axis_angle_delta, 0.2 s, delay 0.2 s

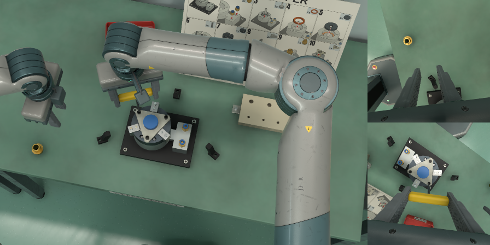R 540 115 219, 0 0 -100, -35 94 0, 79. L 494 304 159, 0 0 -100, 100 -8 0, 36. Base. Camera 119 -40 1328, 32 3 -95, 13 -99 1

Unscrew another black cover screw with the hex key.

right position: 0.0 0.1 0.0; rotation: 0.01 0.00 -1.00 61.6; gripper: 6.9
left position: 0.0 0.0 0.0
base: 0.0 0.0 0.0
